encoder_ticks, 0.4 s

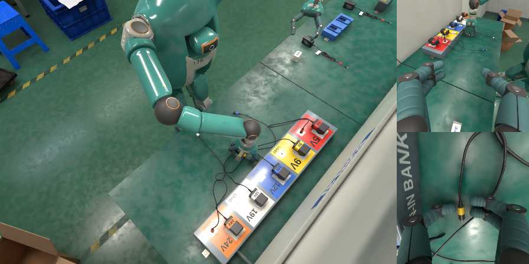R joints 84 44 -90 75 -90 67 35, 532 -173 799, 0 1 -100, -97 -24 -1, 21, tips 0 -19 130, 12 19 130, -12 19 131. L joints -1 84 12 100 -39 67 -162, 400 360 1044, 30 -81 -50, -94 -35 0, 68, tips 0 43 145, 12 -42 146, -12 -42 146. Torso joints 479. Base. Camera 745 -630 1841, -37 34 -86, 72 69 -3
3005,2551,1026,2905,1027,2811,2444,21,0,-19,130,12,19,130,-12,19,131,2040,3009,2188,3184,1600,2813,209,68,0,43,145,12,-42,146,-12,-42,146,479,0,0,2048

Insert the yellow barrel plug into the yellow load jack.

3004,2552,1026,2906,1025,2808,2445,9,0,-15,130,12,11,130,-12,11,131,2039,3009,2190,3185,1600,2813,210,68,0,42,145,12,-42,146,-12,-42,146,479,0,0,2048
